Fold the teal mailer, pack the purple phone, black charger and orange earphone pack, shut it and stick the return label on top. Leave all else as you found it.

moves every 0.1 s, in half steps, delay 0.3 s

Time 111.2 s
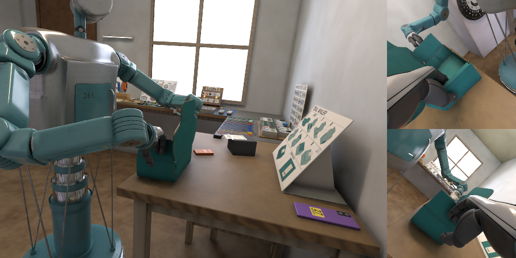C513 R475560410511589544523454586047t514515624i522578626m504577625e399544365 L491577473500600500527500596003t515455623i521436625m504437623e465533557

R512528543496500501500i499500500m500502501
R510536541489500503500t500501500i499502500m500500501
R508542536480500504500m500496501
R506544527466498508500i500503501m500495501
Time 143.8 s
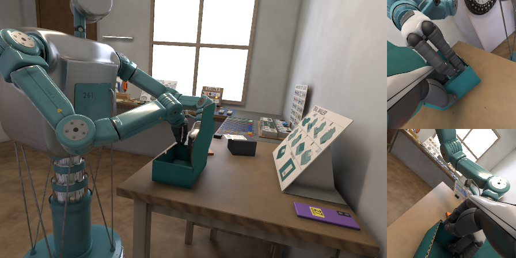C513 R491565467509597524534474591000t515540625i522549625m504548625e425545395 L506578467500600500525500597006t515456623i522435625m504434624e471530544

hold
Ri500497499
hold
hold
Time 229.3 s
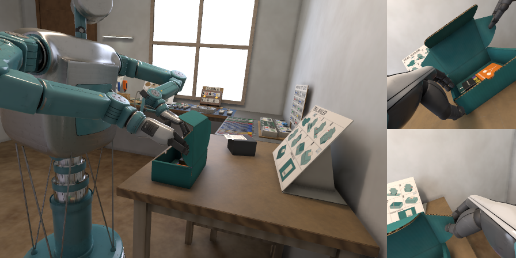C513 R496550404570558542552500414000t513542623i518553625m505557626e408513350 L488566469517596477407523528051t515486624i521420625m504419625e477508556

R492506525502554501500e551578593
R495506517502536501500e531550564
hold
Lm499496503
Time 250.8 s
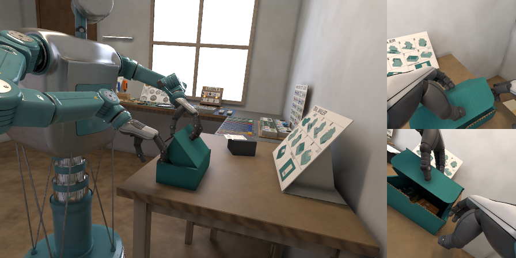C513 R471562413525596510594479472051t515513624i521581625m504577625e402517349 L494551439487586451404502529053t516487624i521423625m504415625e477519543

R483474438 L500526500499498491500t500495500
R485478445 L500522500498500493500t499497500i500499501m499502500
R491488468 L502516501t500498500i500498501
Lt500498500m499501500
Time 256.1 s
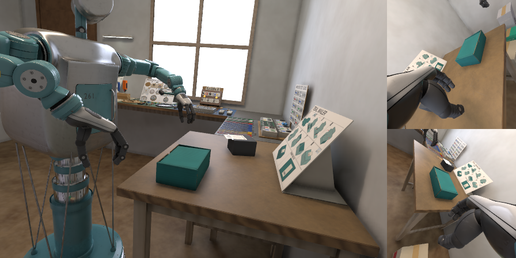C513 R447554378504600503588495548052t515513624i521580625m504580625e358495341 L496553520519598490438520576047t515484625i521422625m504421625e433494602

L536494486484464470500t500503500i500499500
L538494485483462468500i500499500
L541492483481460465500
L543492482481460465500
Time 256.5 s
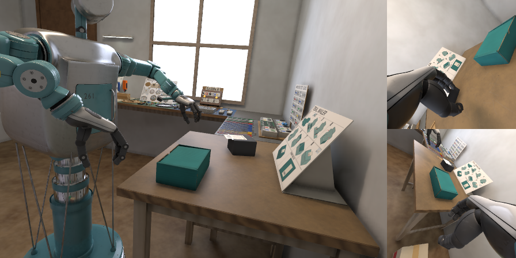C513 R447554378504600503588495548052t515513624i521580625m504580625e358495341 L504552517541590488427541555037t516478624i521426625m504425625e436497600

L543492482481458465500e567552452
L541494481483458466500
L541494481483458466500
L543496482483458468500
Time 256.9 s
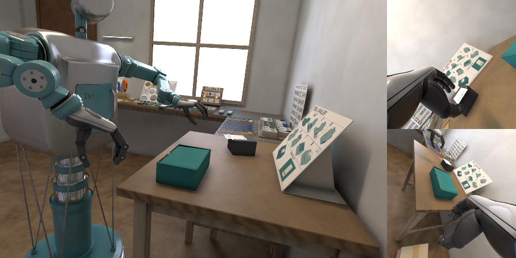C513 R447554378504600502588495548052t515513624i521580625m504580625e358495341 L514550514565576492428564526041t515482624i521425625m504425625e448507592

L536496484485466473500
L517498491494482486500
hold
hold
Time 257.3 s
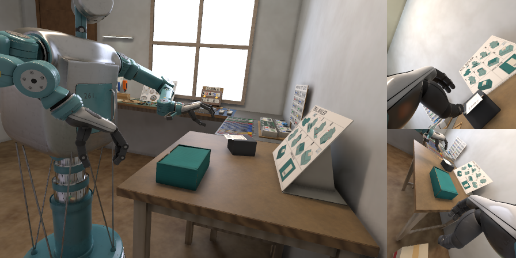C513 R447554378504600503588495548052t515513624i521580625m504580625e358495341 L523548510581558505442582497042t515482624i521425625m504425625e460520578

hold
L516530501499500496500t500498500i500501500m500502500
L530558503501500490500t500499500i500500501m500501500
L535572502502500486500t500492500i500504500m500502500e506532473
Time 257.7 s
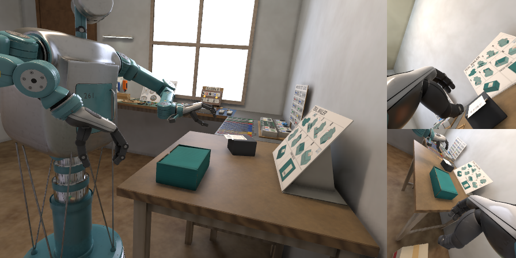C513 R447554378504600503588495548052t515513624i521580625m504580625e358495341 L523548510582557506443582496042t515482624i521425625m504425625e460521577

L535568502502500488500t500497500i500504500m500503500e507530469
L539556502501502490500t500495499i500504499e507524471
L543540503500500494500t500501500i500501500
L543522503499500496500t500496500i500503500
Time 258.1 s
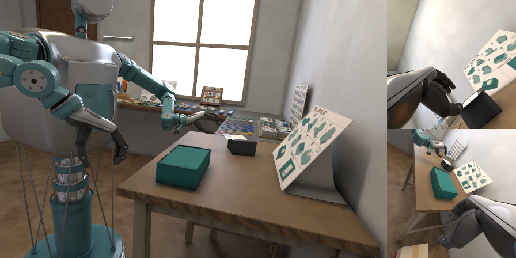C513 R447554378504600503588495548052t515513624i521580625m504580625e358495341 L531561511586550506450587497034t516477624i521428625m504427625e461527571

L542510505t500491498i500506499m500502499
L542502505t499502500i500499500m500500501
L539500502m500500501
L525500501
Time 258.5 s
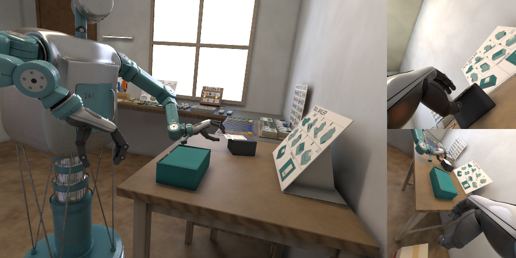C513 R447554378504600503588495548052t515513624i521580625m504580625e358495341 L540567511588547506454588497027t516472623i521432625m504429625e463530566

hold
hold
hold
hold
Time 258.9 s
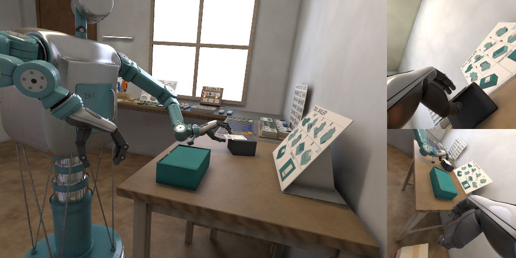C513 R447554378504600503588495548052t515513624i521580625m504580625e358495341 L545567512588547506453588497033t515477624i521429625m504429626e464530565

Lt501496500i500504500m500506499
hold
Li500504500m500506499
Lt500497500i500504500m500505500
Li500504500
Lt500497500i500504500m500504500
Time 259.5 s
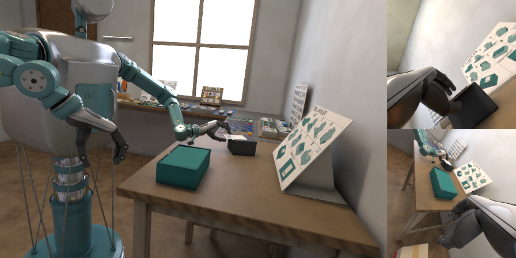C513 R447554378504600503588495548052t515513624i521580625m504580625e358495341 L545567512588547506453588497025t515474624i521433625m504435625e464530565

Lt500497500i500504500m500505500
Lt500497500i500504500
Lt500497500i500504500m500505500
Lt500497500i500505500m500505500
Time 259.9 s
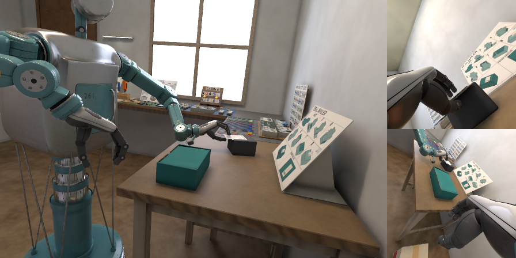C513 R447554378504600503588495548052t515513624i521580625m504580625e358495341 L545567512588547506453588497017t515471624i521438625m504441625e464530565

Lt500497500i500505500m500505500
Lt500497500i500505500m500505500
Lt500496501i500505500m500499500
Li500505500m500499499
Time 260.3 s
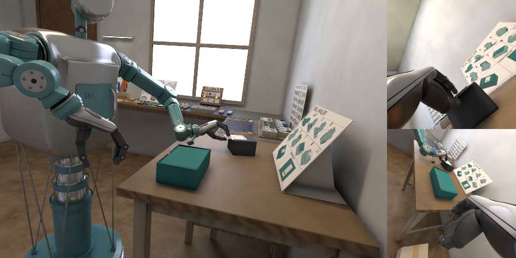C513 R447554378504600503588495548052t515513624i521580625m504580625e358495341 L545567512588547506453588497007t516467624i521444625m504446626e464530565

Lt500495500
Lt500494500i500500499
Lt500493499i500500499
Lt500495498i500506498m500501500
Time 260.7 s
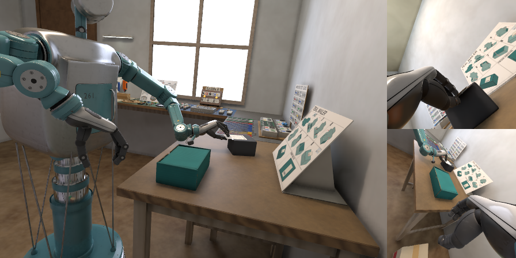C513 R447554378504600503588495548052t515513624i521580625m504580625e358495341 L545567512588547506453588497002t516464625i521447626m504445625e464530565

Lt501489495i499513496m500504498
Lt501484493i498517494m500507497
Lt502481492i498517493
Lt502482493
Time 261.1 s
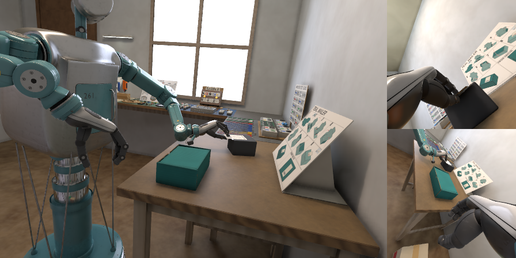C513 R447554378504600503588495548052t515513624i521580625m504580625e358495341 L545566512588546506454589497000t516461624i522447626m504446625e464530565

hold
Rt500503500i500497500m500498500 L499504498
Rt500505500i500495500m500495500 L493496496t500482493
Rt500505500 L485484495
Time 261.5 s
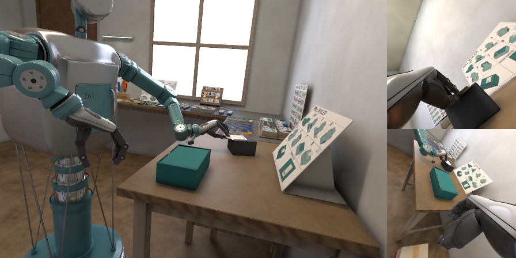C513 R447554378504600503588495548052t515513624i521580625m504580625e358495341 L545566512589546506454589496000t517460624i525449626m504448624e464530565

Rt500504500i500496500m500495500 L475476494
Rt500504500i500495500m500496500 L468468494e499482518
Rt500504500m500496500 L467464498
Rt500504500i500496500m500496500 L463458497t502483493m501506497
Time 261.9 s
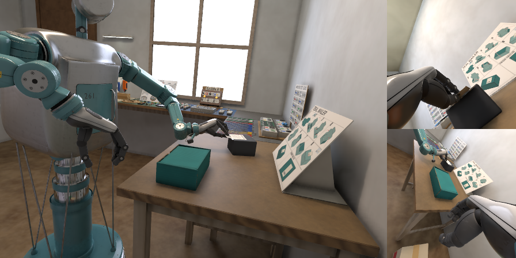C513 R447554378504600503588495548042t515518624i521575625m504575625e358495341 L543563511588547506453588497000t516459624i525451625m504447625e463529567

Rt500504500i500496500m500496500 L459458498
Rt500504500i500496500m500496500 L457456497
Rt500504500i500496500m500496500 L451454495
Rt500504500i500496500m500496500 L445450496
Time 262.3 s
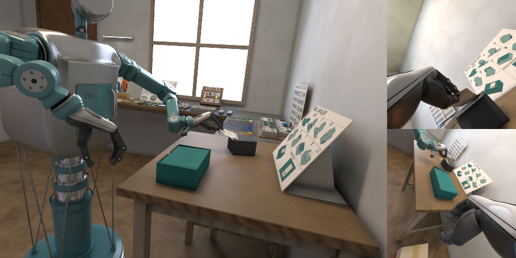C513 R447554378504600503588495548032t516523624i521569625m504570625e358495341 L535555511588547506453588497000t516459624i525451625m504447625e462525572

Rt500504500i500496500m500496500 L435444495e495482517
Rt499505500i500496500m500496500 L434446497e498484514
Rt499505500i500496500m500496500 L457466497
Rt500505500i500496500m500496500
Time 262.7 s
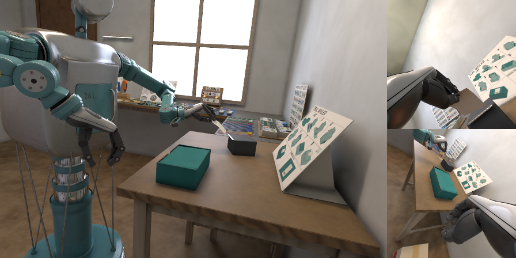C513 R447554378504600503588495548022t516527625i521564625m504565625e358495341 L522544510588547506453588497000t516459624i525451625m504447625e460522576

Rt500505500i500495500m500496500 L500498500
Rt500505500i500495500m500495500
Rt500505500i500495500m500495500 Lt503483493i495514493m500507496
Rt500505500i500495500m500495500
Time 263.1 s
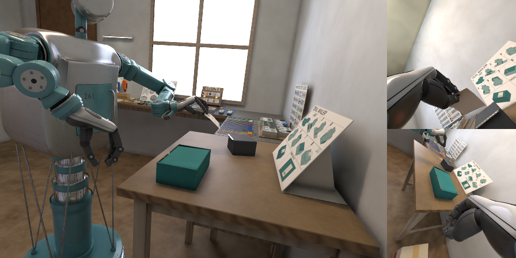C513 R447554378504600503588495548010t515534625i521558625m504559625e358495341 L517540510588547506453588497000t516459624i525451625m504447625e460521577

Rt500505500i500495500m500495500
R516500509502494499500t500505500i500496500m500495500 L492502477500504500500t507475489i500516492m501508496
R545500524506484495500t500505499i500496499m500498500 L480506435500508500500t508473488i501517492m501508496
R569500534507476492500t501514495i499490496m501496498 L471510405500512500500t508473487e529538432
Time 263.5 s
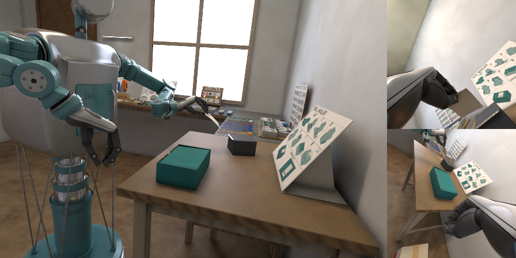C513 R447554378504600503588495548000t515539625i521553626m504554625e358495341 L517540510588547506453588497000t513460624i518451625m504448624e460521577

R577498536509472492500t503524489i498483493m501493496 L469510396500514500500i499519490
R574496537509472492500t502517493i498488495m500495497e585514501 L467508398500514500500e514548427
R574498539507474492500t501507498i499494498m500499500e584514505 L467508398500514500500e504554426
R574498537507474490500t501501499i501498499m500501500e584518511 L467510398500516500500e496556425
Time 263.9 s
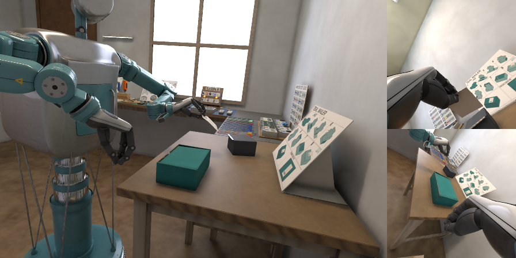C513 R462553385508599510577488562000t514544623i521551626m505550624e372498339 L511541490588547498453588501000t515459624i521450625m505448624e465528565

R574498537509474490500t501501499 L467510398500516500500
R574498537509474492500 L467510398500516500500
R574500537509472492500 L467508398500514500500
R576498538507472492500m500499500 L467510398500514500500e498516418
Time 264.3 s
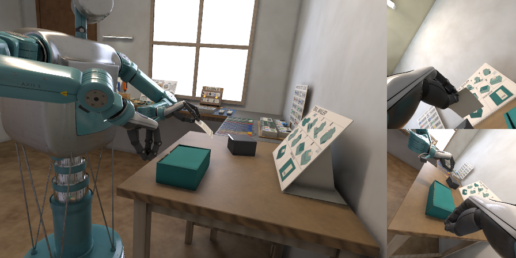C513 R476553393511598516565480574000t514542624i522551626m504551624e390502341 L504543470588547490453588506000t515459624i521450625m505448624e465539549

R576498538507474492500 L467510398500516500500e498510418
R563498532507478492500 L472516414500514500500e493508433
R542500521506486494500 L480528442499510502500
R522498511503494497500 L489536469
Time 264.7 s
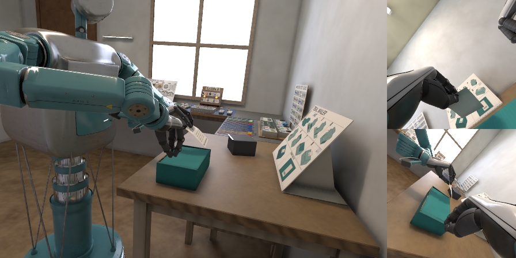C513 R492552401512596525547473584000t514542624i522551625m504550624e409508350 L497545448586547481455588510000t515459624i521450625m505448624e464543531

R507500504 L493540489
R503500503 L494538500
L489534503
R504504516 L486530504
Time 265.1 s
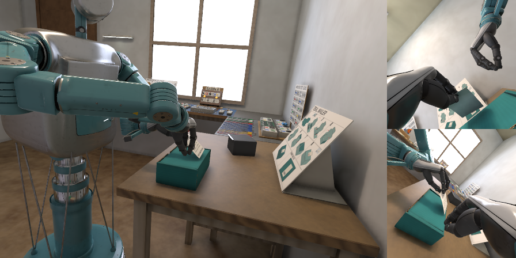C513 R498552404513595528541469586000t514542624i522551625m504550624e416510354 L494553440585547477454588512000t515459624i521450625m505448624e461546524

R510510541 L486528504
R515516561 L488526505e494506500
R517518568 L488524505
R513516552e525502520 L491518503t508474487m500509495
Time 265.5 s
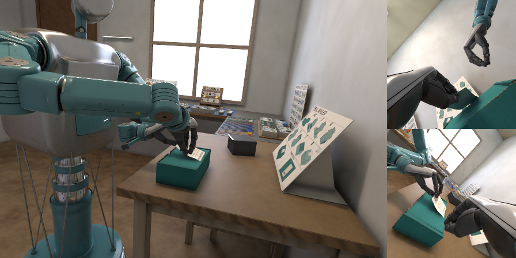C513 R499553408513595528541469586000t514542624i522551625m504550624e417511356 L492559440585547477454588512000t515459624i521450625m505448624e458549525

R507508525
R503500505
hold
L500500500
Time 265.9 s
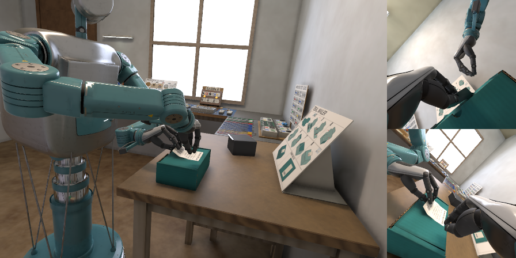C513 R502556419513595528541469586000t514542624i522551625m504550624e422511360 L490563441585547477454588512000t515459624i521450625m505448624e457550525

R502502507
R510510541
R519520575
R522526580
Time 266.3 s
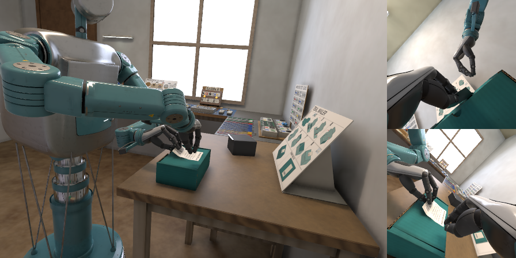C513 R502556419513595528541469586000t514542624i522551625m504550624e422511360 L490562441585547477454588512000t515459624i521450625m504448624e457550525

R518528564
R510528536
R502526513e505508512
R499526502e501508504
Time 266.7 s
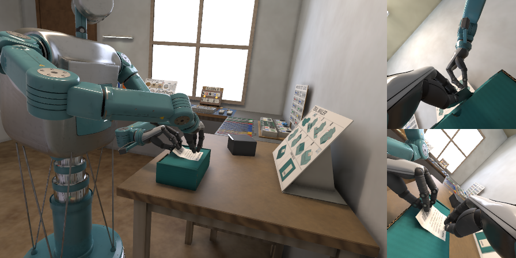C513 R506561434513595528541469586000t514542624i522551625m504550624e429514368 L490563441585547477454588512000t515459624i521450625m504448624e457550525

R498524499
R498520499
Rt501511496i499491497m500496499
Rt503520490i498484492m501493496
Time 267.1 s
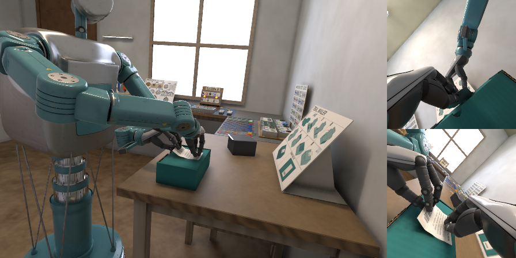C513 R506565436513595528541469586000t514543623i522552626m504551625e430516370 L490563441585547477454588512000t515459624i521450625m505448624e457550525

Rt503525487i498481490m501491495
Rt503523488i499482491
hold
Ri502479490
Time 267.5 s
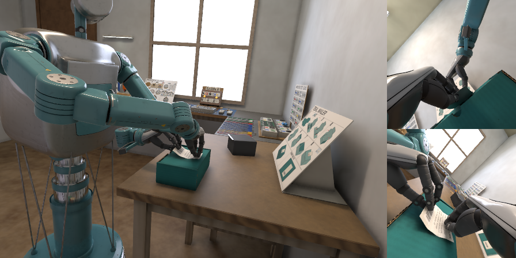C513 R506565436513595528541469586000t514547622i519552625m505549624e430516370 L490563441585547477454588512000t515459624i521450625m504448624e457550525

R499510502t504523488
R499496502
R497480503
R482480505
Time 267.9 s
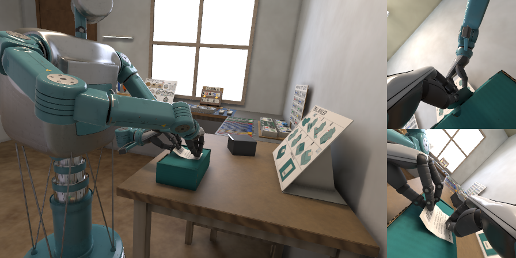C513 R506565436514595528541469586000t514547622i519553625m505549624e430516370 L490562441585547477454588512000t515459624i521450625m504448624e457550525

R467492506t505524489i499479490
R473508506
R491516503
R500520500t504523488
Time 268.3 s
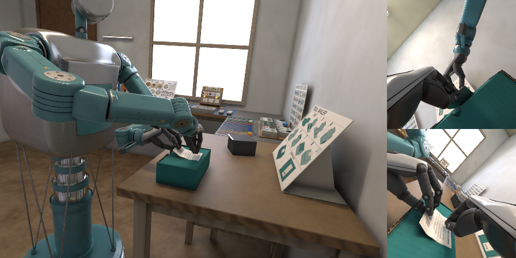C513 R503563437513595528541469586000t514547622i521552625m505550624e428515367 L490562441585547477454588512000t516459624i521450625m504448624e457550525

R500518500
R498516499i496481491
hold
Ri496480490
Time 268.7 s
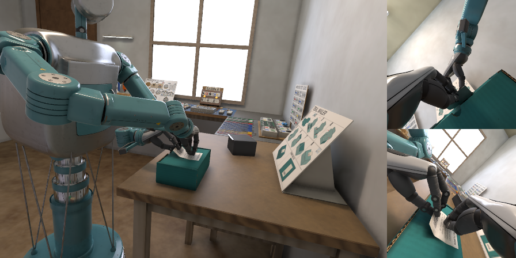C513 R502565437513595528541469586000t515548622i523551625m505550624e427516367 L490563441585547477454588512000t516459624i521450625m504448624e457550525

hold
hold
L501494498t504487495i499511495m500504498
L501490498t499500500i500501500m500501500
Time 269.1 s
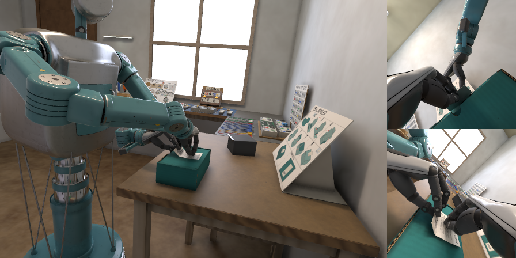C513 R502566437513595529541468586000t514548622i522551626m505550624e427517367 L490563441585547477454588512000t516459624i521449625m504449624e457550525

L501488498t500501500i500499500m500499500
L501490498t500501500i500498500m500498500
L500494500t501500499i500496500m500497500
Lt501500499m500496500
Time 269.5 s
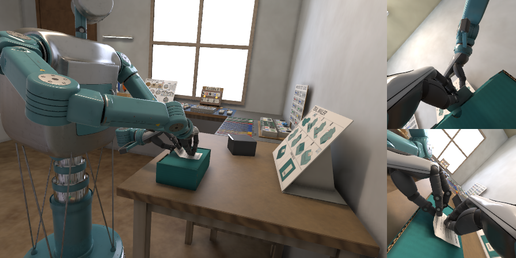C513 R502566437513595529541468586000t514548622i522551626m505550624e427517367 L490561441585547477454588512000t515463625i521449625m504448624e458550525

Lt501504499i500490500m500492501
L498498499t500505499
Lt500504499m500495501
Lt500502499m500497500
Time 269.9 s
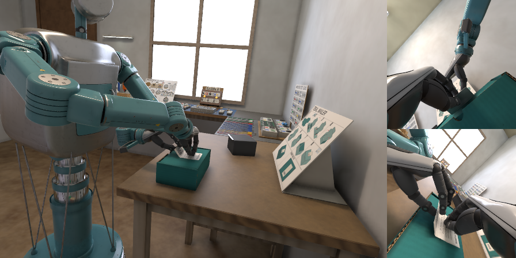C513 R502566437513595528541469586000t514549622i522551626m505550624e427517367 L490561441585547477454588512011t515468624i521442625m504442624e458550525

Lm500498500
hold
Lt500498500
hold
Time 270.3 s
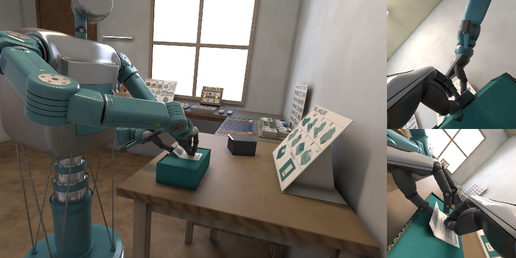C513 R502566437513595528541469586000t514549622i522551626m505550624e427517367 L490561441585547477455588512020t515473624i521438625m504438625e458550525

Lt500497500
hold
L496500501t500497500
L493500502
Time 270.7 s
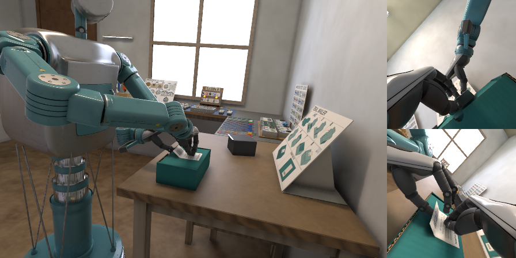C513 R502566437513595528541469586000t514549622i522551626m505550624e427517367 L490561441585547477455588512019t515472624i521438625m504437625e458550525

L491500503
L491498503t501496500
L491498503
L489498503
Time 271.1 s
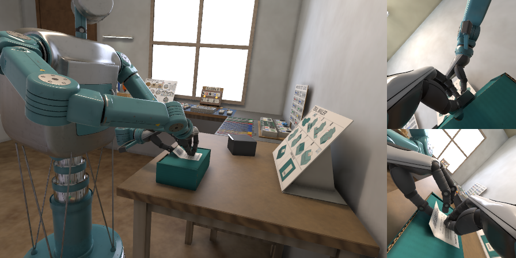C513 R502566437513595528541469586000t514549622i522551626m505550624e427517367 L489561441585547477454588512019t515472625i521438625m504437625e457550525

L487496502t500495499
L487496502t499495498e488510505
L487498500e483514507
L489498501e486510506
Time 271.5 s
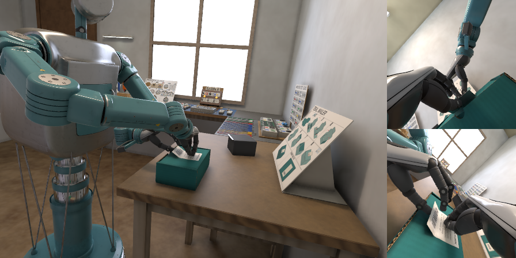C513 R502566437513595528541469586000t514549622i522551626m505550624e427517367 L488561442585547477454588512018t516471625i521438625m504437625e457551525

L487496502
L480494504
L466490508
L466490508
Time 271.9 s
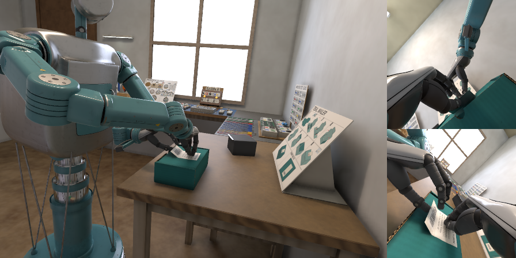C513 R501566437513595528541469586000t514548622i522551626m505550624e427517367 L486561442585547477454588512017t515470624i521438625m504437625e454553526

L480496504t500499500
Lt500502501
hold
hold
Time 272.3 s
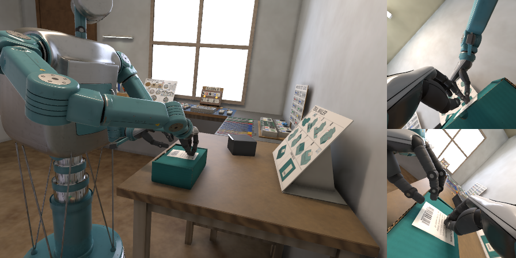C513 R501566437514595528541469586000t514549622i522551626m505550624e427517367 L480559443585547477454588512014t515467624i521438625m504437625e452554527

hold
hold
hold
L502500499
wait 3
L513498540504520507500
L524494578508540515500e550446643
L528492601509546517500e550414672
